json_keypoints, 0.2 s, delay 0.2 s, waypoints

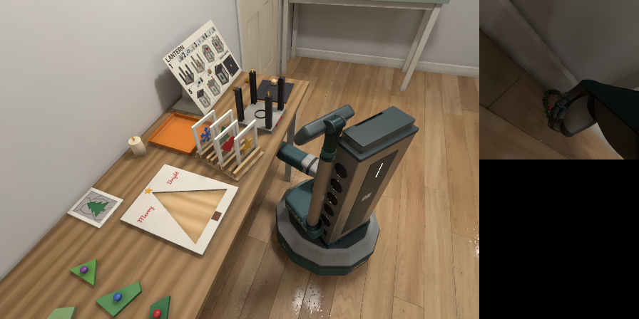R 728 250 59, 19 -6 -98, 87 48 14, 10, tips 15 32 124, 22 57 125, 4 58 125. Base. Camera -494 686 1567, 62 -26 -74, -47 -88 -9
{"arm": {"points": [704.6, 256.4, 176.2, 714.7, 242.4, 56.5, 740.6, 256.8, 60.8], "thumb": [15.3, 32.5, 124.0], "index": [21.8, 56.7, 125.1], "middle": [3.9, 58.2, 125.4]}, "base": [0.0, 0.0, 0.000]}

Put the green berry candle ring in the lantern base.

{"arm": {"points": [704.9, 256.4, 176.1, 719.4, 245.2, 57.1, 736.6, 254.9, 59.9], "thumb": [16.2, 47.1, 119.5], "index": [20.9, 47.1, 121.3], "middle": [4.2, 54.0, 123.5]}, "base": [-59.2, -0.8, 0.033]}
